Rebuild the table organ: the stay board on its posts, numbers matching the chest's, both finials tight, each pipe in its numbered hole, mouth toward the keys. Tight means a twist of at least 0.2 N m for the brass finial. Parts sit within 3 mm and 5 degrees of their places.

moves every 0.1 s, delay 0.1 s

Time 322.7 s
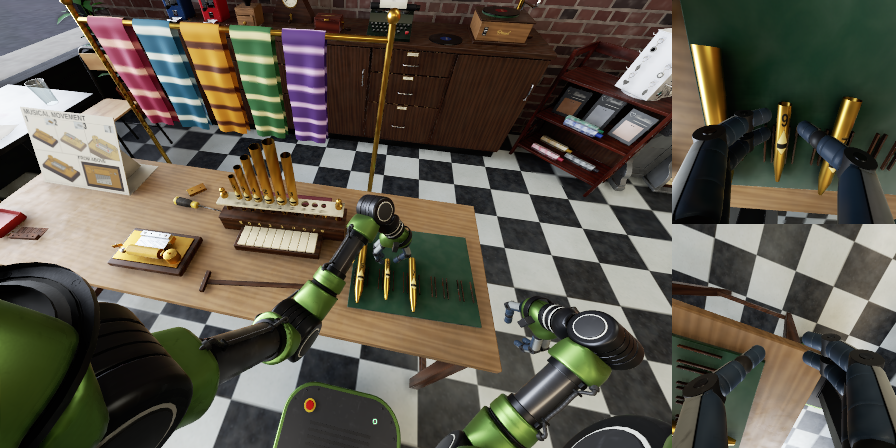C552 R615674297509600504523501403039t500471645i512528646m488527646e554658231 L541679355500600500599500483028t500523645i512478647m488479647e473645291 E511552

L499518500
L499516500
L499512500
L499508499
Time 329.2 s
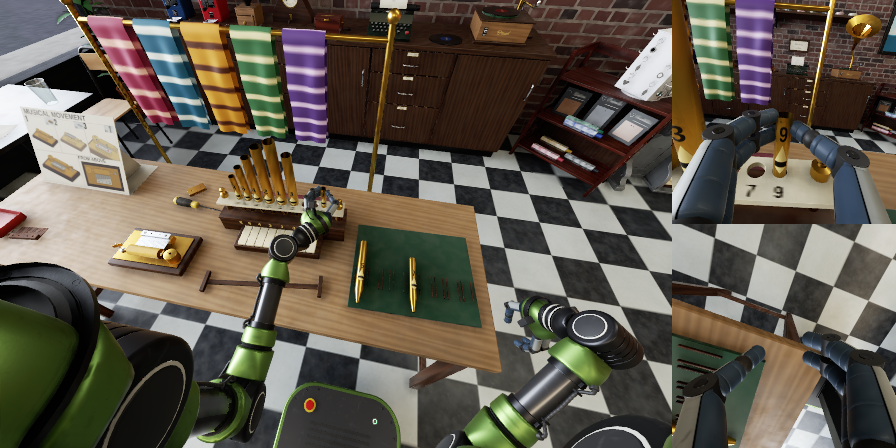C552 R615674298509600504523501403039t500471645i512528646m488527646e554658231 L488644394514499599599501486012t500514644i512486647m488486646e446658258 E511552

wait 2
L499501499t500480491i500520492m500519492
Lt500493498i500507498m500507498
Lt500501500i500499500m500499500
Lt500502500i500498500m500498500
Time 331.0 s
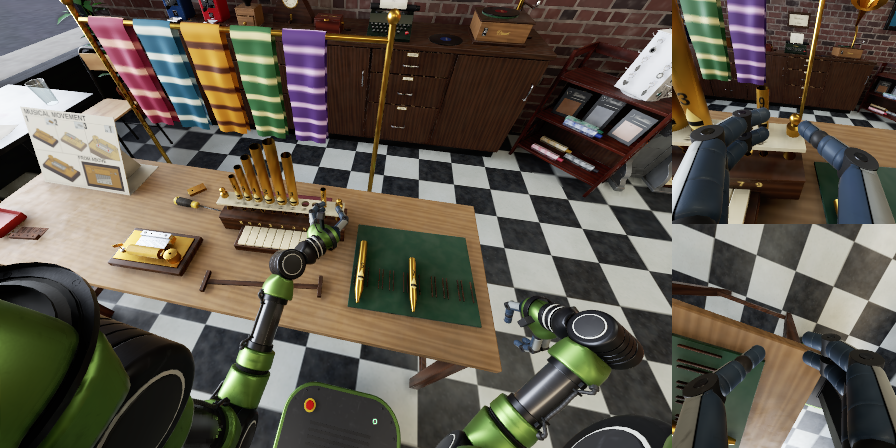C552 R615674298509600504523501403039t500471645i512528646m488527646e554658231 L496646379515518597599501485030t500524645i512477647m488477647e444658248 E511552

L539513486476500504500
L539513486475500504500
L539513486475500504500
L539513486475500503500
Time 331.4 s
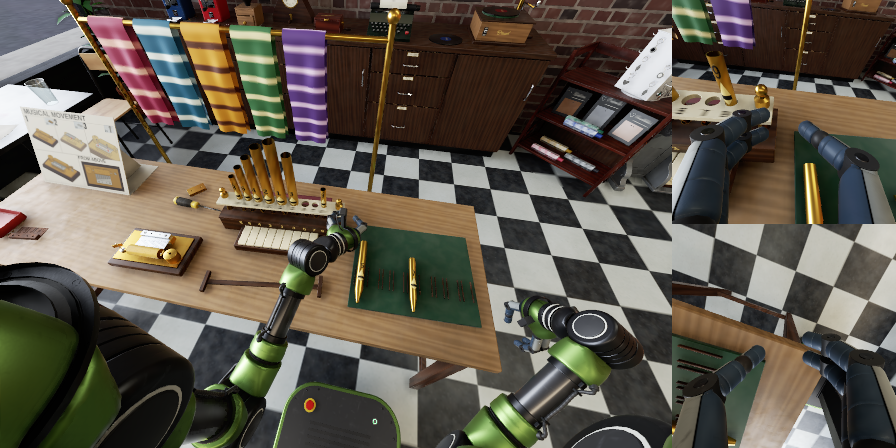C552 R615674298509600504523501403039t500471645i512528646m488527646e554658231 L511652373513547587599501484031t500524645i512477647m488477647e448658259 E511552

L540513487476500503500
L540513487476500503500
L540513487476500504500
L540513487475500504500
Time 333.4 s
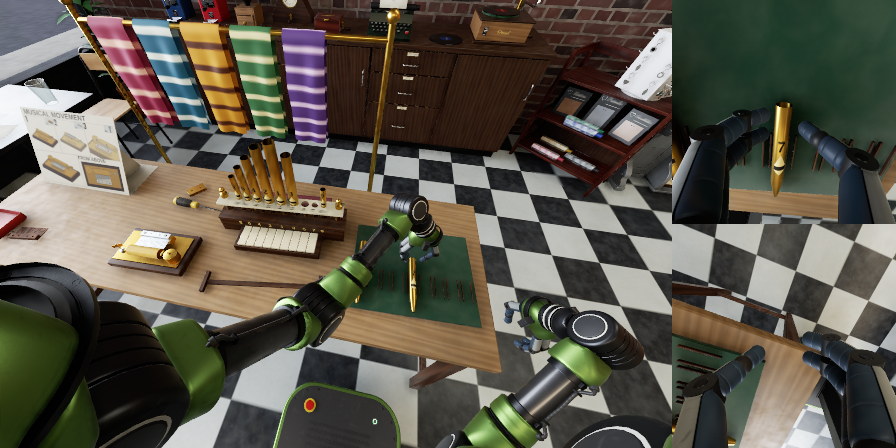C552 R615674297509600504523501403039t500471645i512528646m488527646e553658231 L562678355499600500599500483031t500524645i512477647m488477647e486637297 E511552

L499499499
L499500499
L499507499
L498514499
L498517499
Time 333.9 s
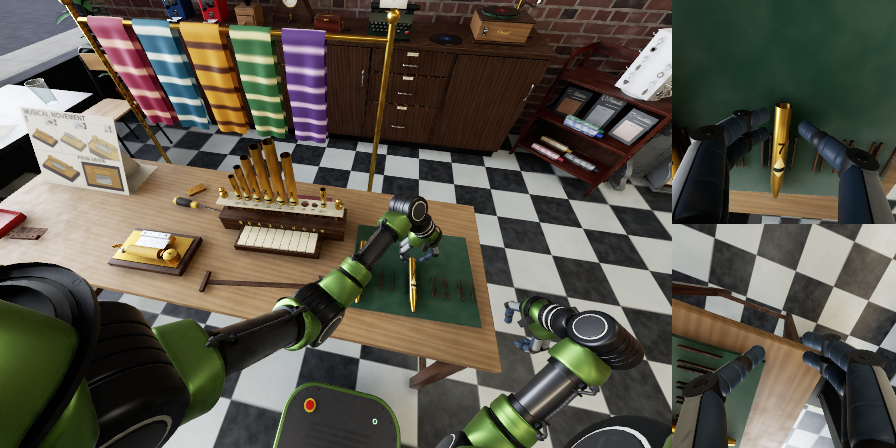C552 R615674297509600504523501403039t500471645i512528646m488527646e553658231 L562679355500600500599500483031t500524645i512477647m488477647e486637297 E511552

L498516499
L498512499
L499508499
L499504499
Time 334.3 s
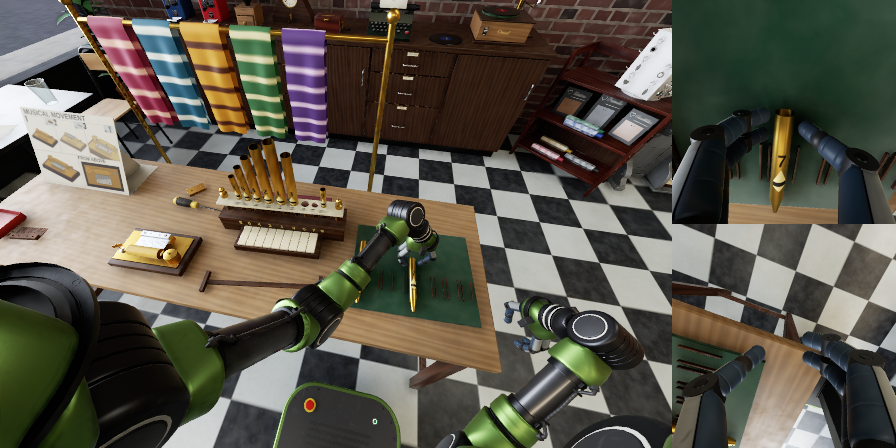C552 R615674297509600504523501403039t500471645i512528646m488527646e553658231 L561684355500600500599500483031t500524645i512477647m488477647e485638296 E511552

hold
hold
Lt500496500i500505500m500504500
Lt500488500i500512500m500512500
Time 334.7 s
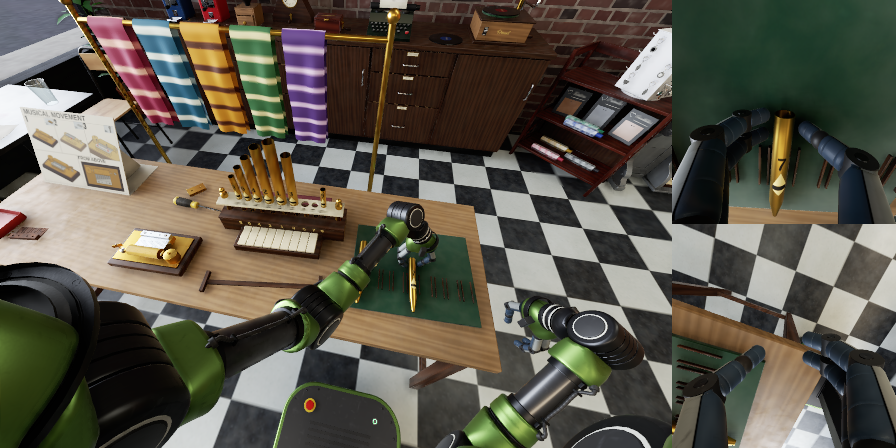C552 R615674297509600504523501403039t500471645i512528646m488527646e553658231 L561685355500600500599500483031t500524645i512477647m488477647e485638296 E511552

Lt500493500i500506500m500506500
Lt500492497i500507498m500507498
Lt500483491i500514493m500514494
Lt500473485i500522489m500522490
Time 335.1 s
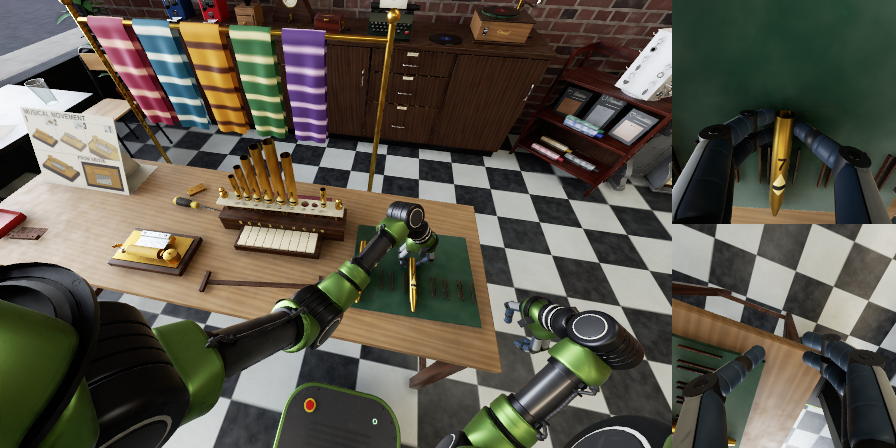C552 R615674297509600504523501403039t500471645i512528646m488527646e553658231 L561685355500600500599500483017t500517645i512483647m488483647e485638296 E511552

Lt500473486i500523490m500522490
Li500523490m500523490
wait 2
L494483500503500499500
L487467502507500498500
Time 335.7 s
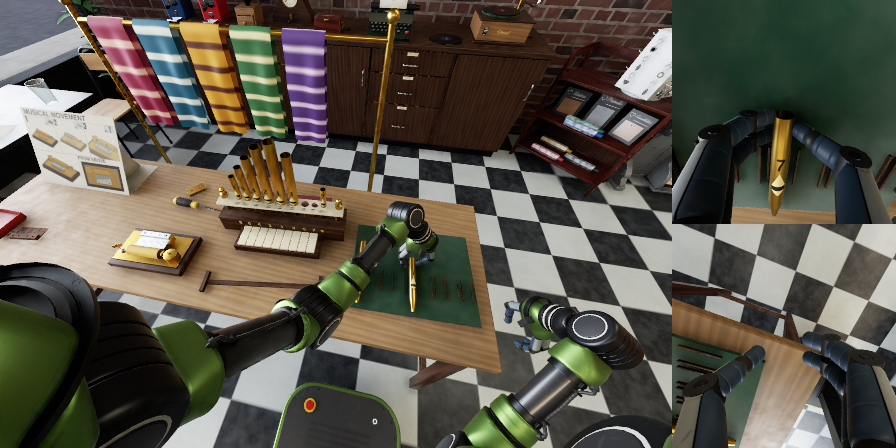C552 R615674297509600504523501403039t500471645i512528646m488527646e553658231 L561685355500600500599500483016t500516644i512483646m488483646e485638296 E511552

L475455504513500497500
L464453506518501497500
L457454508521501496500
L455454508522501496500
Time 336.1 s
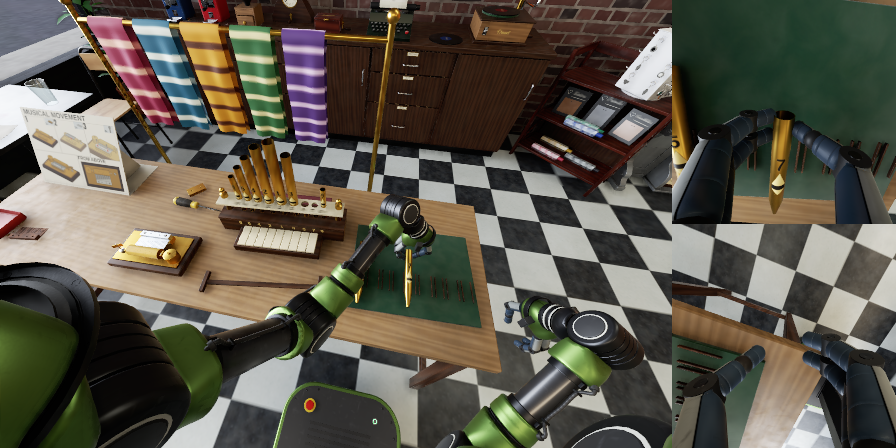C552 R615674297509600504523501403039t500471645i512528646m488527646e553658231 L555673357503599512598499483016t500516644i512483646m488483646e480642292 E511552

L454454509523501496500
L454454509523500496500
L454454509523500496500
L453454509523500496500
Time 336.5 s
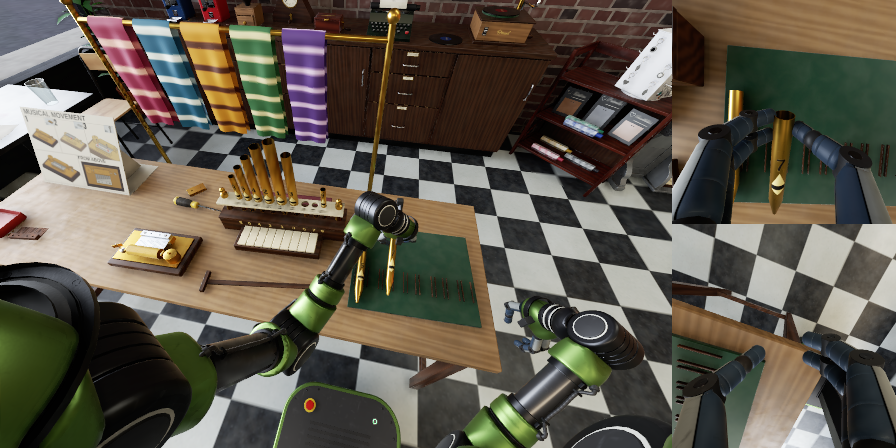C552 R615674297509600504523501403039t500471645i512528646m488527646e554658231 L541658361509592537598498481016t500516644i512483646m488483646e471649285 E511552

L454455509523501496500
L454455509524501496500
L454456510524501496500
L454457510524500496500
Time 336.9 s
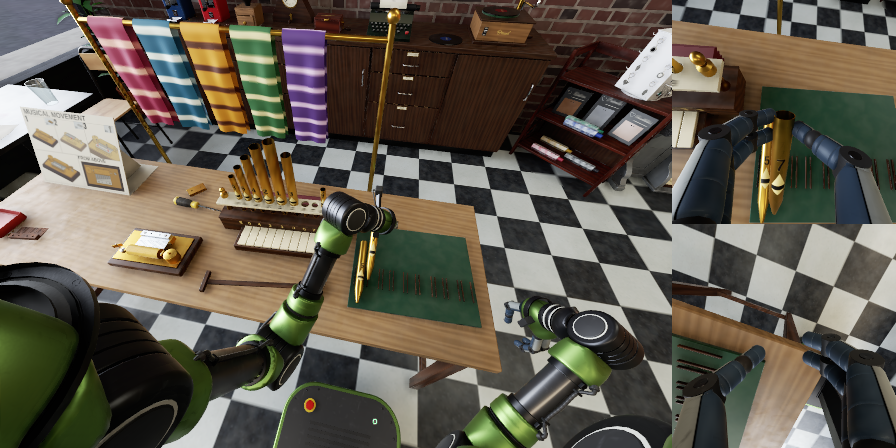C552 R615674297509600504523501403039t500471645i512528646m488527646e554658231 L524641366515576563598498480016t500516644i512483646m488483646e461653277 E511552

L455459512523500496500m500524489
L455461513523500496500
L456463515524501496500
L456466517524501495500
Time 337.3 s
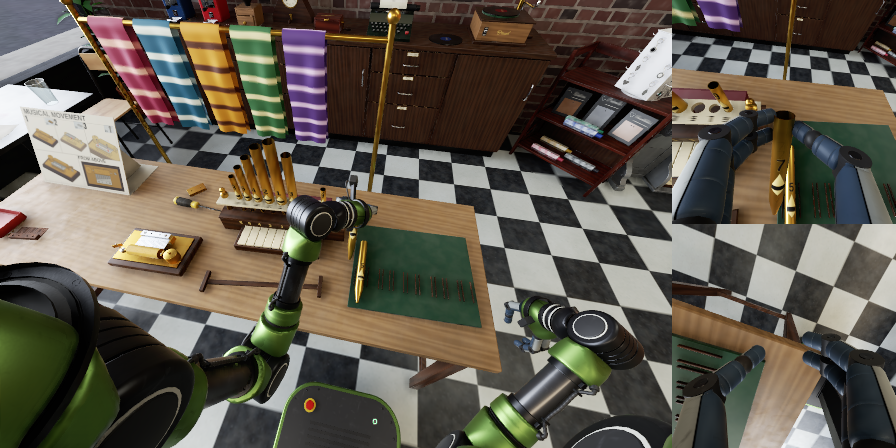C552 R615674298509600504523501403039t500471645i512528646m488527646e554658231 L511629370518559579598499479016t500516644i512483646m488483646e456655274 E511552

L456470520524500495500
L457475523524500495500
L458482528524500496500
L459490533524500496500
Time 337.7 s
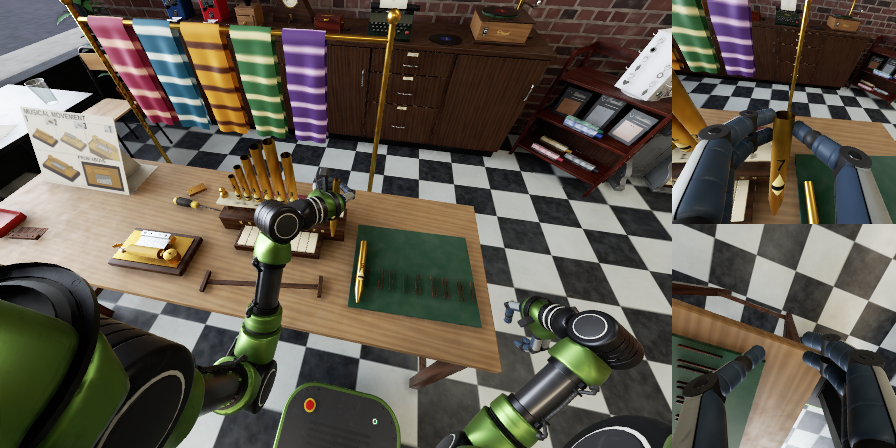C552 R615674298509600504523501403039t500471645i512528646m488527646e554658231 L495617378522531592597499477016t500516644i512483646m488483646e449657268 E511552

L460496538524500495500t500475488i500524489
L462500538522500495500
L472501527516500497500
L484500514
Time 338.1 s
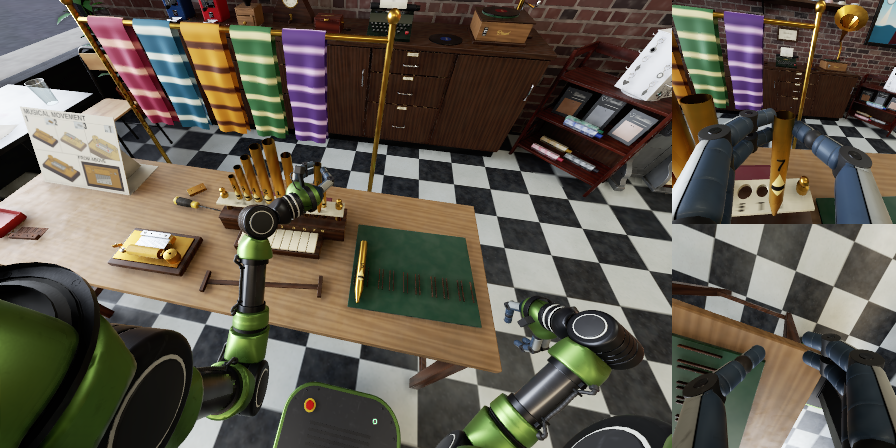C552 R615674298509600504523501403039t500471645i512528646m488527646e554658231 L483615391524505597597500476016t500516644i512484646m488483646e447657268 E511552

hold
hold
hold
hold
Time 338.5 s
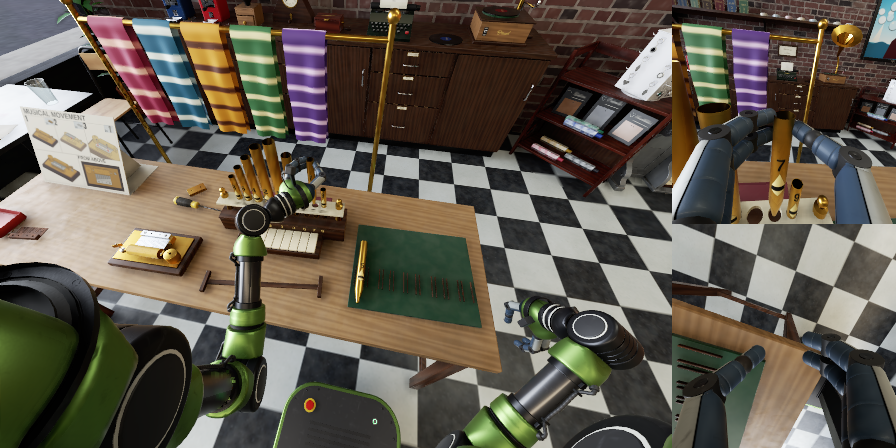C552 R615674298509600504523501403039t500471645i512528646m488527646e554658231 L480615393524500597597500476016t500516644i512484646m488483646e446657268 E511552

L501501503500499499500
L502505507499499499500
L502513507499499500500
L501521504
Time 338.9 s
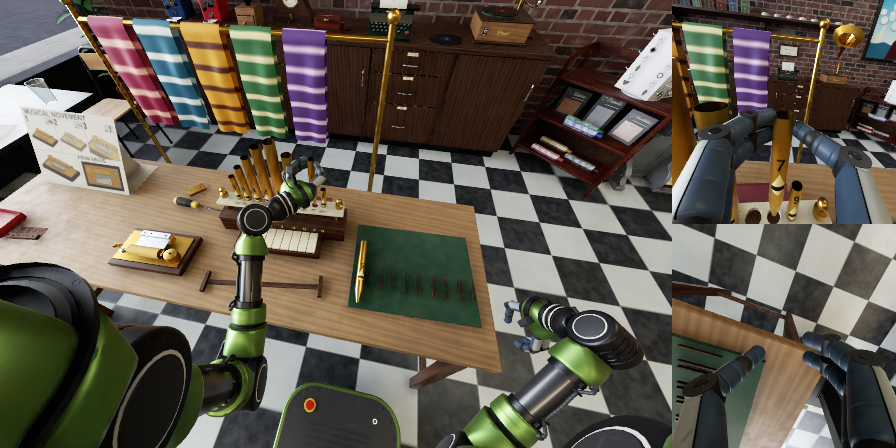C552 R615674298509600504523501403039t500471645i512528646m488527646e554658231 L481616395523501597597500477016t500516644i512484646m488483646e447657268 E511552

L500531501
L500537499
L500536498
L500531499
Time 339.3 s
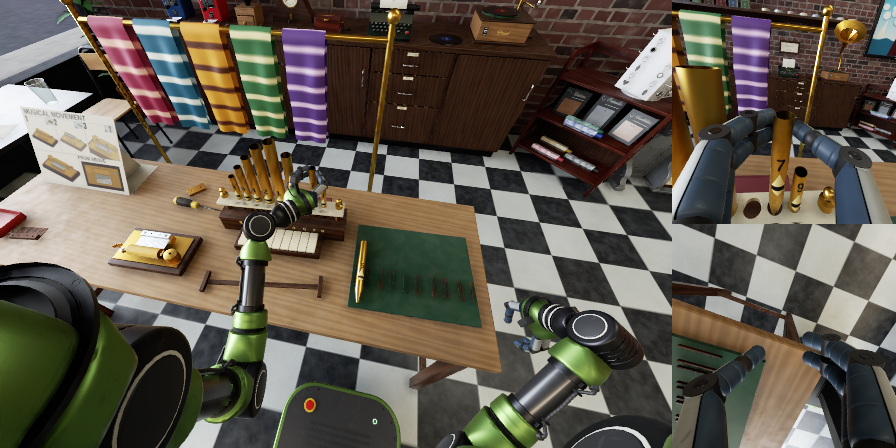C552 R615674298509600504523501403039t500471645i512528646m488527646e554658231 L481626395523501597597500477016t500516644i512484646m488483646e446657266 E511552

L499522499
L499516499
L499510499
L500506499
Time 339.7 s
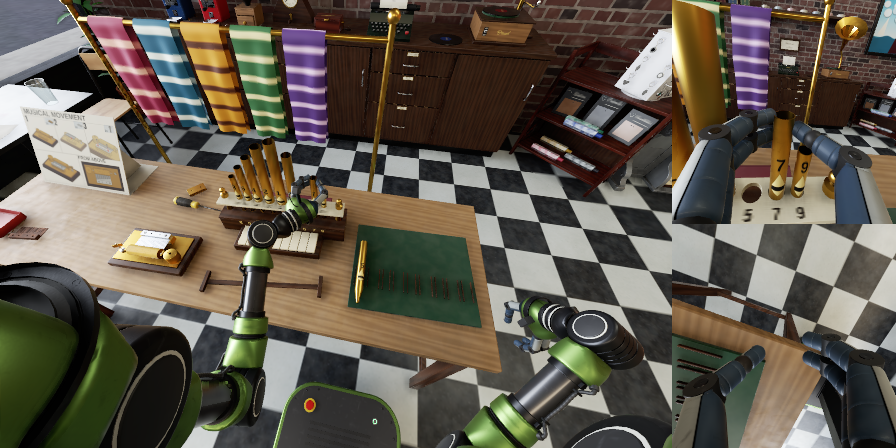C552 R615674298509600504523501403039t500471645i512528646m488527646e554658231 L481634395523501597597500477016t500516644i512484646m488483646e446657262 E511552

L500503499
Lt500476489m500524488
hold
hold
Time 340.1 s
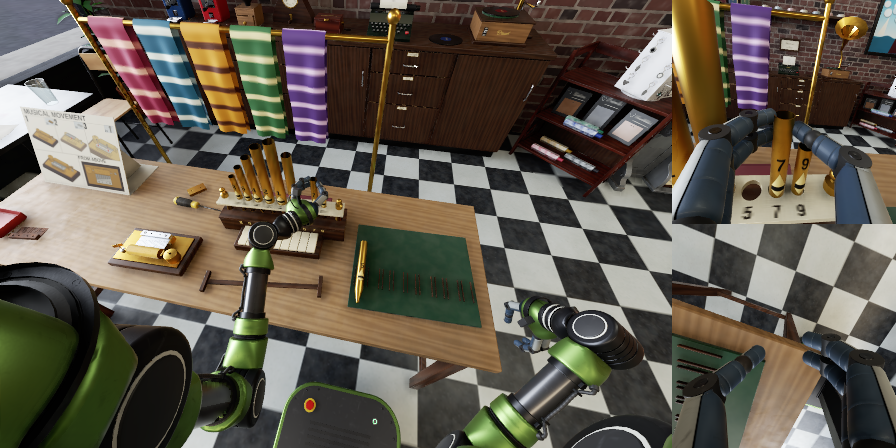C552 R615674298509600504523501403039t500471645i512528646m488527646e554658231 L481635395523501597597500477016t500516644i512484646m488484646e446657262 E511552

Lt500487495i500512495m500513495
L499500499t500499500i500500501m500500501
Lt500501500i500498500m500498500
Lt500502500i500497500m500497500
L499500497t500503499i500497499m500497499
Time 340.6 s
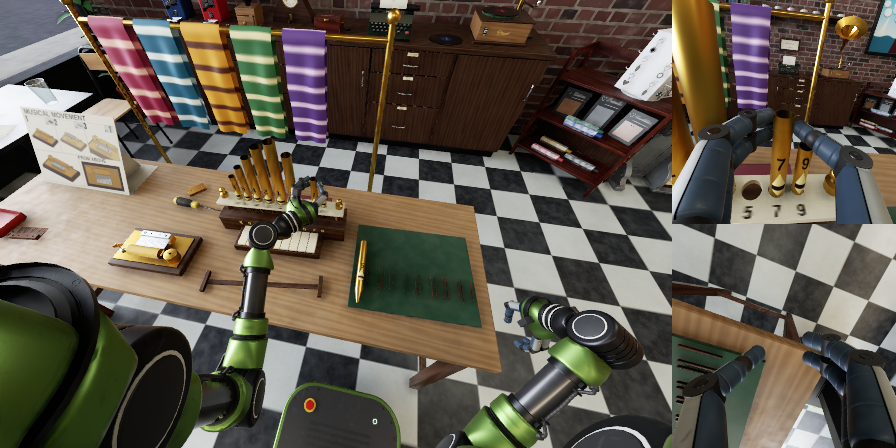C552 R615674298509600504523501403039t500471645i512528646m488527646e554658231 L481635395523501597597500477020t500518645i512481647m488481647e446657262 E511552

L498500495
L498499493t500502500i500497500m500497500
L498499491t500502501
L496497483t500503501
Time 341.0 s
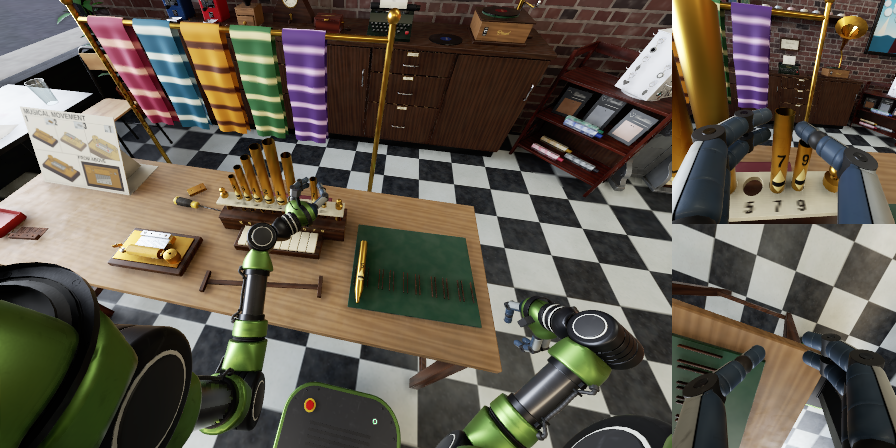C552 R615674298509600504523501403039t500471645i512528646m488527646e554658231 L481635394523501597597500477026t500521644i512478646m488478646e446657261 E511552

L496496474499500500500t500505501i500496500m500496500
L503498469494499501500m500497500
L513503469488499503500
L523509475482498505500i500499500
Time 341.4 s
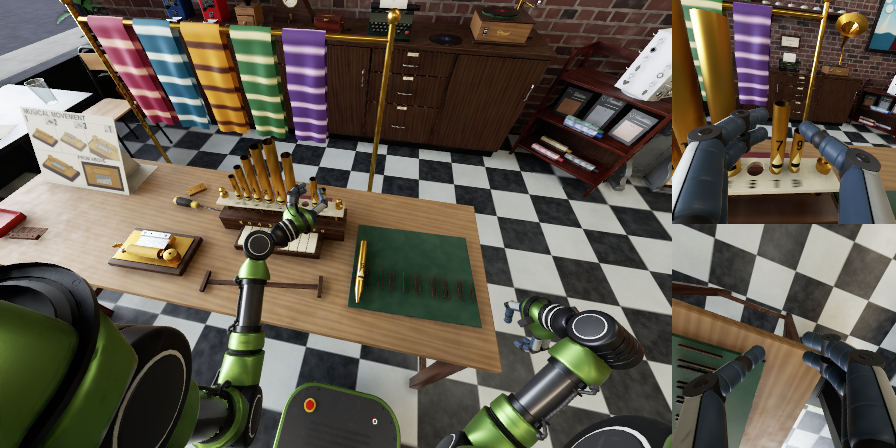C552 R615674298509600504523501403039t500471645i512528646m488527646e554658231 L482635385522507597598500478034t500526645i512475646m488475646e446658253 E511552

L528514483479498506500
L530517489477498506500
L531518492477497506500
L531517492477497506500
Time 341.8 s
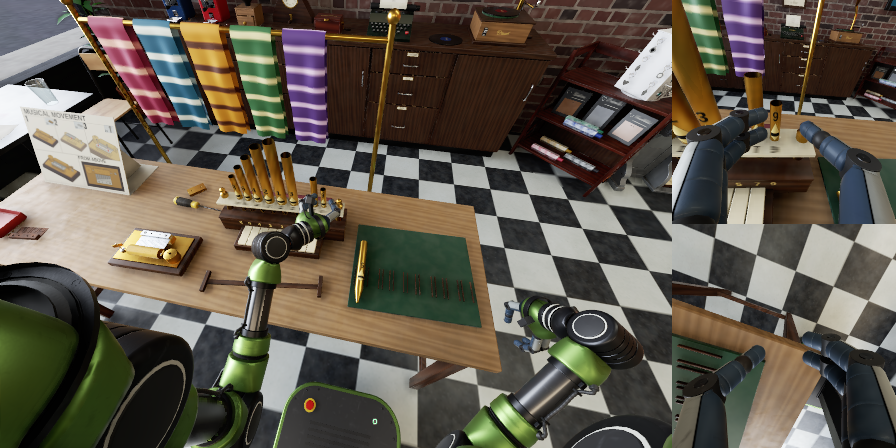C552 R615674298509600503523501403039t500471645i512528646m488527646e554658231 L490640381519529594598502480035t500526645i512474646m488475646e446658253 E511552

L531518492477497506500
L530517492477498506500
L530518493476498506500
L528518494476498506500
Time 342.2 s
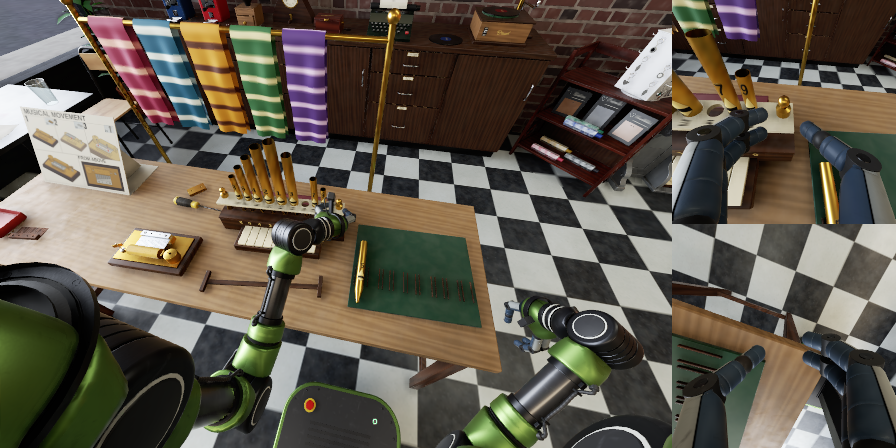C552 R615674298509600504523501403039t500471645i512528646m488527646e554658231 L500647378513554583598504482035t500526645i512474646m488475646e448657262 E511552

L527518494476497506500
L525518494477497506500
L524518495477498506500
L522518495477498506500
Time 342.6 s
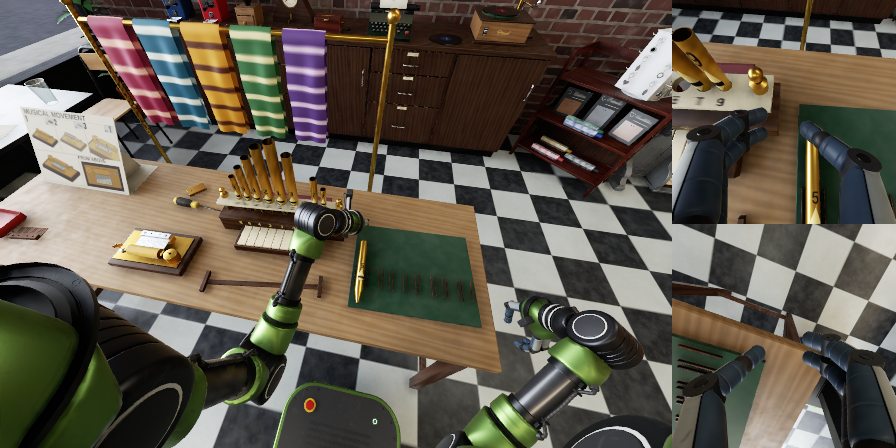C552 R615674298509600504523501403039t500471645i512528646m488527646e554658231 L509654376506575566598506484035t500526645i512474646m488475646e455655273 E511552

L520518496476498506500
L518518497476498506500
L516518497476498506500
L515518498477498506500
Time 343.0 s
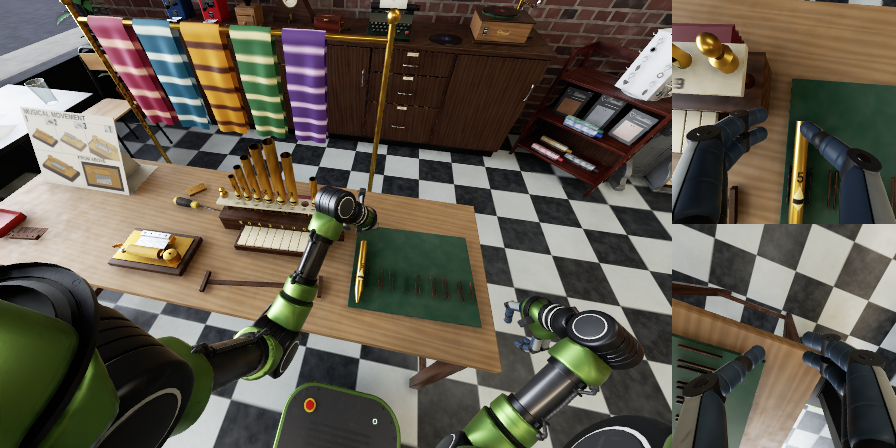C552 R615674297509600504523501403039t500471645i512528646m488527646e554658231 L516661374498590544598509484035t500526645i512474646m488475646e462651285 E511552

L514518498477497506500
L513519498477497506500
L512520498478498506500
L510525498482498505500
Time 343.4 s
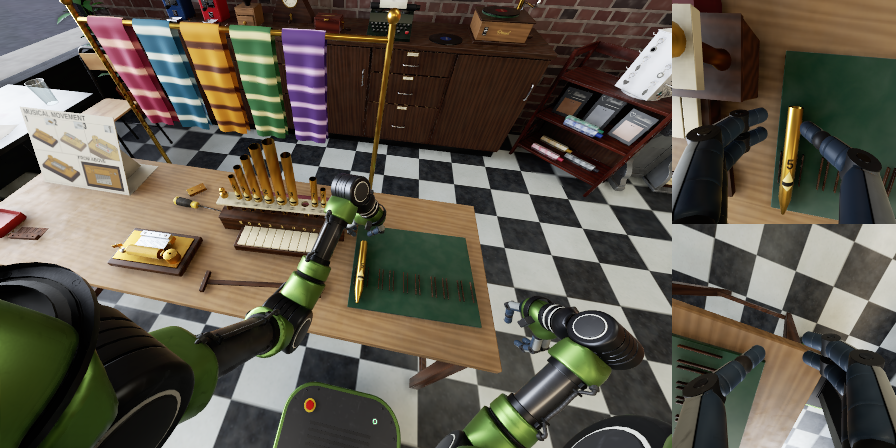C552 R615674297509600504523501403039t500471645i512528646m488527646e554658231 L521669373489598515598513484035t500526645i512474646m488475646e470643297 E511552

L507529499487499503500
L504523499492499501500
L501513499
hold
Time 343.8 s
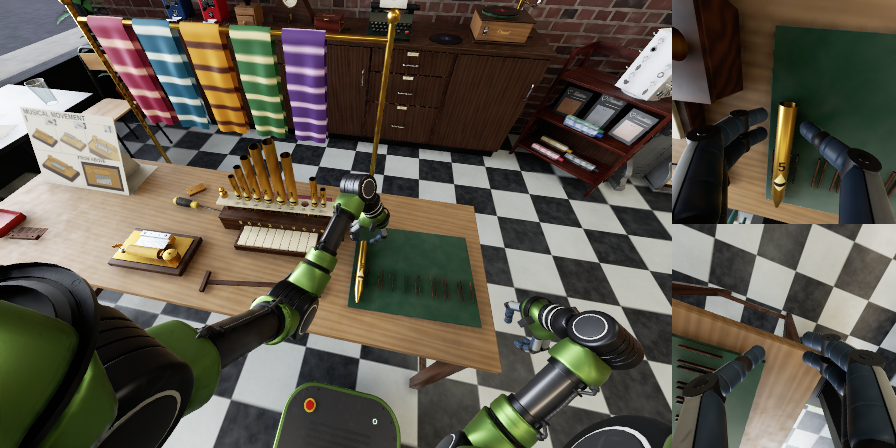C552 R615674297509600504523501403039t500471645i512528646m488527646e553658231 L523676372486599503598514484035t500526645i512474646m488475646e472641301 E511552

hold
hold
hold
L499508499
L498516499500501500500
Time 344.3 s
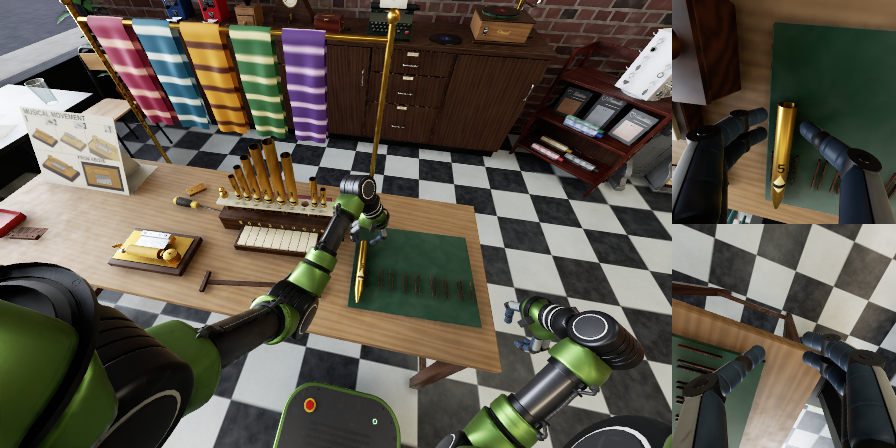C552 R615674297509600504523501403039t500471645i512528646m488527646e554658231 L523677372486599503598514484035t500526645i512474646m488475646e472641301 E511552

L498520498
L498517499
L499513499
L499508499
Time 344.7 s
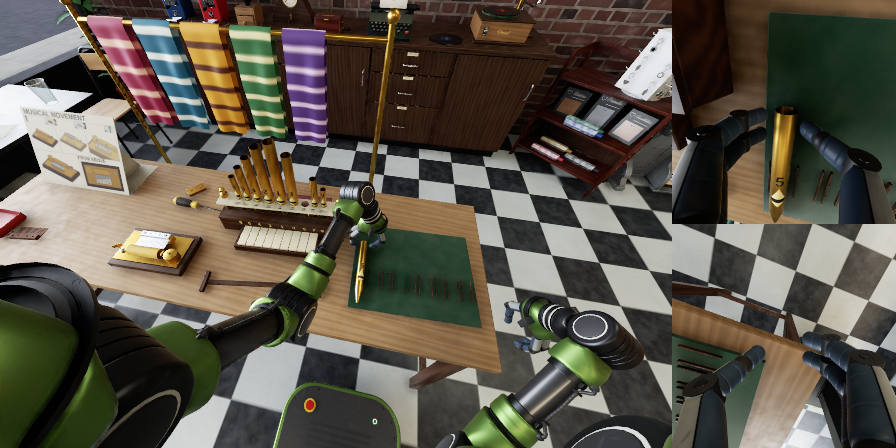C552 R615674297509600504523501403039t500471645i512528646m488527646e554658231 L523683372486599502598514483035t500526645i512474646m488475646e471642300 E511552

L499504499
hold
hold
Lt500496500i500504500m500504500
Lt500489500i500512500m500512500
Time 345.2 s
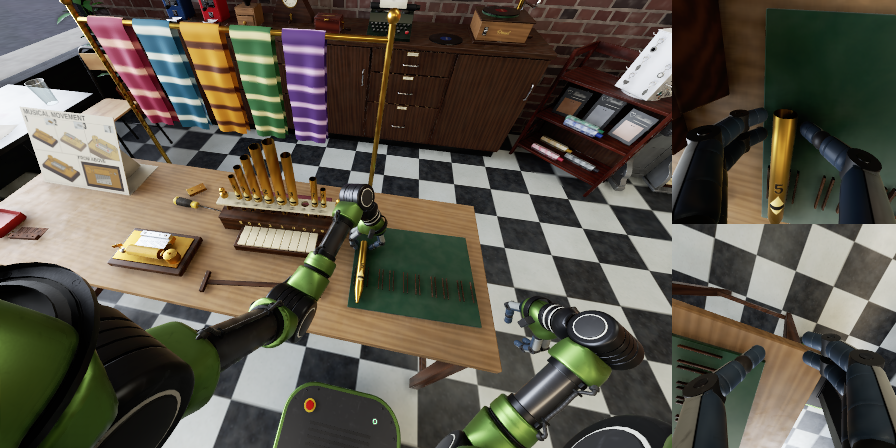C552 R615674297509600504523501403039t500471645i512528646m488527646e554658231 L523685372486599503598514483035t500526645i512474646m488475646e471642299 E511552

Lt500489500
Lt500494498i500504499m500504499
Lt500485492i500511495m500511495
Lt500474486i500519491m500519491
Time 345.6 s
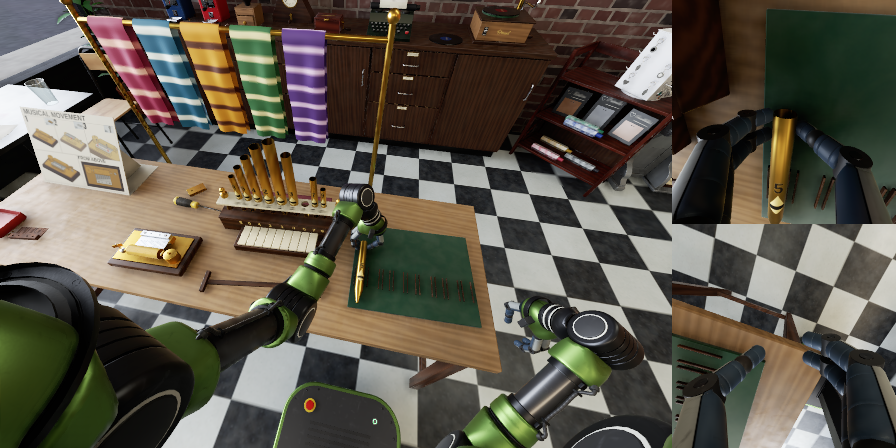C552 R615674297509600504523501403039t500471645i512528646m488527646e554658231 L523684372486599503598514483022t500520646i512481647m488481647e471642299 E511552

Lt500474486i500521490m500521490
Lt500474487i500523490m500524490
hold
hold
L495483499503499500500
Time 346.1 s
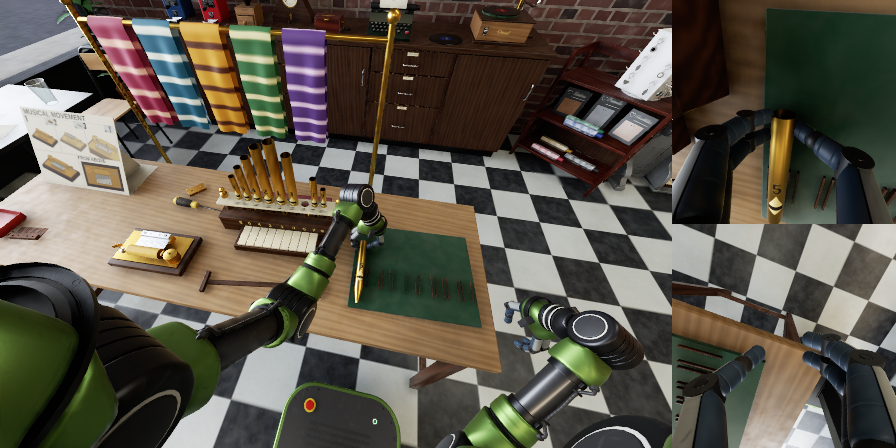C552 R615674297509600504523501403039t500471645i512528646m488527646e554658231 L523685372486599503598514483020t500517643i512481646m488481646e471642299 E511552

L490465500506499500500
L480449500512498500500
L471442500517497501500
L465440500521495501500
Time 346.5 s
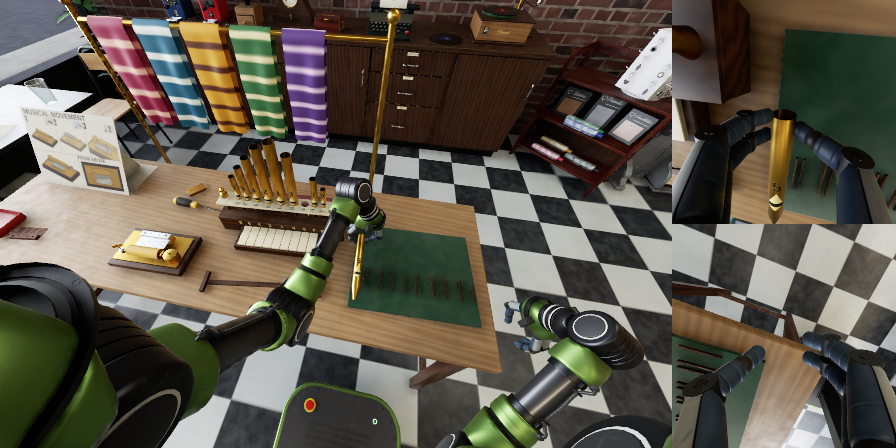C552 R615674297509600504523501403039t500471645i512528646m488527646e554658231 L519674372487598511598515485020t500517643i512481646m488481646e470643298 E511552

L462439500523495501500
L461439500523495501500
L461440500523495501500
L462441501524495502500
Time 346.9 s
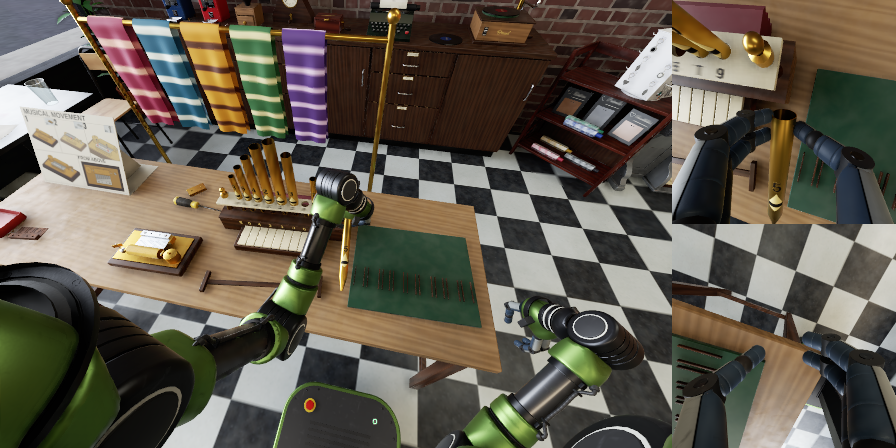C552 R615674297509600504523501403039t500471645i512528646m488527646e554658231 L507653374485592536598518495020t500517643i512481646m488481646e466647292 E511552

L463443502524495502500
L465446503524495502500
L467448504524495501500
L469452505524495501500
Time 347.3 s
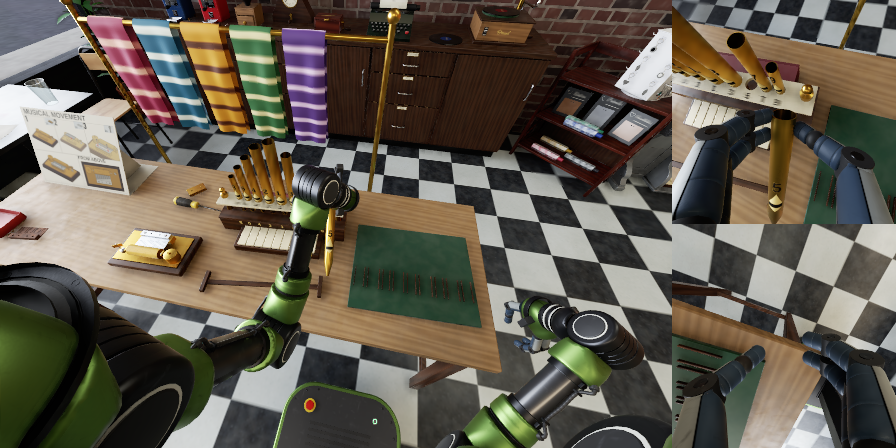C552 R615674297509600504523501403039t500471645i512528646m488527646e554658231 L495634375481579559598519506020t500517643i512481646m488481646e462649289 E511552

L470456506524495501500t500475488i500524490m500524489
L472461508524495501500
L475465509524495501500
L478470511524495501500
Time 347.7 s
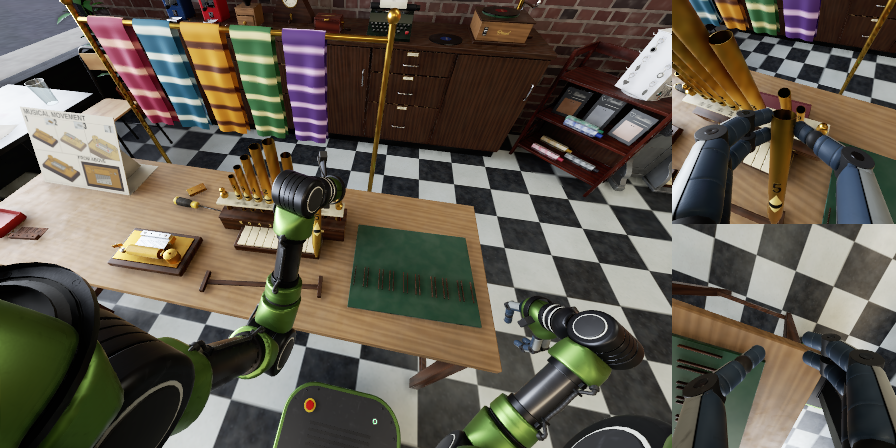C552 R615674297509600504523501403039t500471645i512528646m488527646e554658231 L484618379477557579597515517020t500517643i512481646m488481646e459652284 E511552

L480474512525496501500
L483480514525496502500
L485484515525495501500
L487487516525495501500
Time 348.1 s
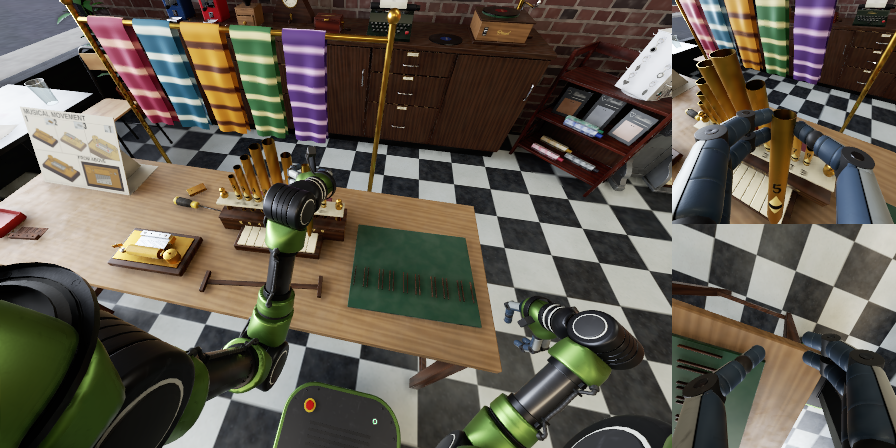C552 R615674297509600504523501403039t500471645i512528646m488527646e554658231 L479611384473537589596511525020t500517643i512481646m488481646e456654279 E511552

L487487516525495501500
L488488516525496501500
L488489516523496501500
L491492511517497501500
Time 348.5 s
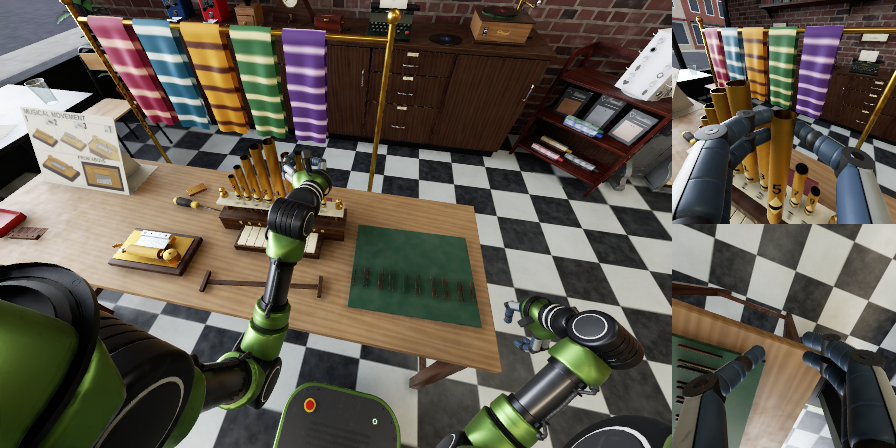C552 R615674298509600504523501403039t500471645i512528646m488527646e554658231 L475606390468511594595504532020t500517643i512481646m488481646e453656271 E511552

hold
Lt500476489
hold
hold
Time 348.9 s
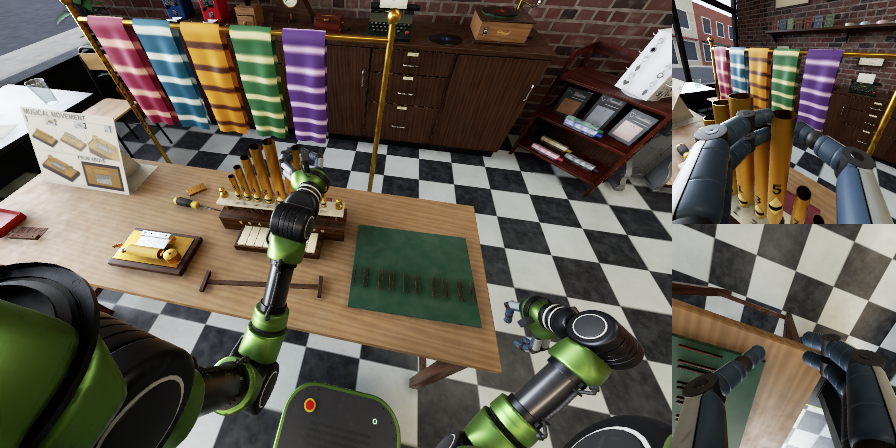C552 R615674297509600504523501403039t500471645i512528646m488527646e554658231 L473605392465500594594501535020t500518644i512481646m488481646e451656269 E511552

L501502506
L503505512
L502513512
L501521508
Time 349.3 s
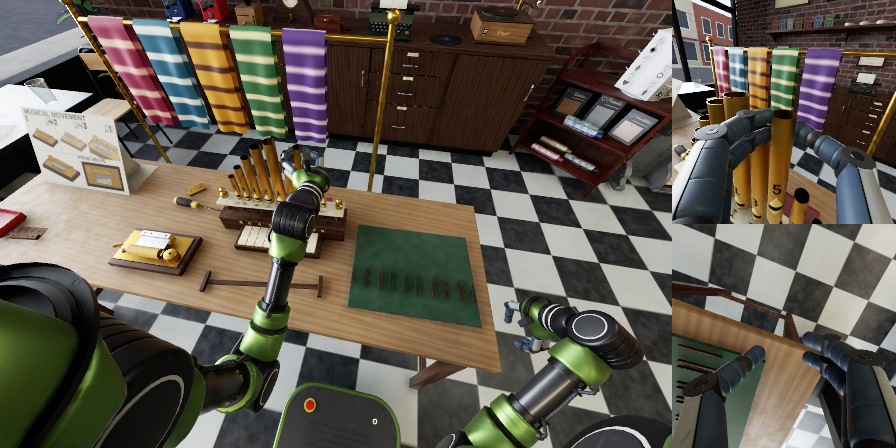C552 R615674298509600504523501403039t500471645i512528646m488527646e554658231 L474606395465500594594501535020t500518644i512481646m488481646e452656270 E511552

L500531503
L500537501
L500536500
L500531500
